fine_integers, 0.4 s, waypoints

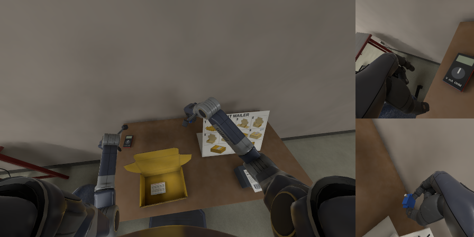R 534 -78 267, 12 -17 -98, 82 58 0, 10, tips 15 29 124, 15 62 125, 7 46 62, -10 44 55, -22 42 51. L 437 404 104, -1 0 -100, -48 -88 0, 52, tips 15 -1 124, 15 -93 126, 6 -43 74, -10 -40 66, -22 -39 60. Base. Head 0 52. Camera 109 0 809, 62 0 -78, 0 -100 0
53380,-7789,26738,13542,26231,-1442,993,1496,2900,12415,1525,6228,12537,661,4558,6242,-992,4364,5523,-2197,4178,5061,43731,40418,10443,-30412,7779,106,5196,1539,-103,12432,1535,-9268,12575,619,-4330,7416,-1024,-3993,6635,-2170,-3875,6004,0,0,0,-11,8994

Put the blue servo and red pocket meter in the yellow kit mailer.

53389,-7782,26735,13544,26235,-1442,0,1696,4597,11896,1827,4548,12009,658,4563,6263,-1002,4387,5487,-2159,4178,5067,50227,38010,7014,-31405,908,10,5237,1540,-72,12429,1539,-9288,12573,593,-4330,7497,-1052,-3986,6570,-2150,-3876,6011,-6,9,1,-8,8994
